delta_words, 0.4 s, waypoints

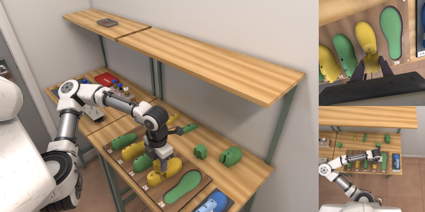R -39 678 556, 0 100 0, 61 0 -79, 41. Base. Camera 765, -3 59 81, 100 6 0

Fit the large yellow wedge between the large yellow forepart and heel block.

R left 1 down 36 close 6 B500500500
